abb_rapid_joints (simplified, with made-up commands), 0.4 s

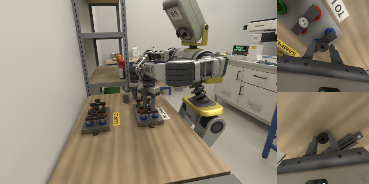R joints 87 67 -106 122 -101 75 -94, 354 -271 18, 0 0 -100, 50 86 0, 33. L joints 95 38 -98 126 90 -83 -56, 329 103 95, 0 0 -100, -60 80 0, 42. Torso joints 425. Base. Camera 494 814 440, -14 -93 -33, -99 17 -4
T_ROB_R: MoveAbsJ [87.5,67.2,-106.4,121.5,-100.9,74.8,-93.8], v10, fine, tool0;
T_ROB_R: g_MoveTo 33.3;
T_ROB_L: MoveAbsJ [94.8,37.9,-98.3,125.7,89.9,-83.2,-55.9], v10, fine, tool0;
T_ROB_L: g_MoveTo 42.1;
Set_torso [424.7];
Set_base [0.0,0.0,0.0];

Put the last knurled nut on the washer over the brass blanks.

T_ROB_R: MoveAbsJ [87.6,67.2,-106.3,121.6,-100.8,75.0,-93.8], v10, fine, tool0;
T_ROB_R: g_MoveTo 23.3;
T_ROB_L: MoveAbsJ [95.5,37.4,-98.6,125.4,90.6,-83.5,-3.6], v10, fine, tool0;
Set_torso [423.8];
Set_base [-0.1,0.0,0.0];
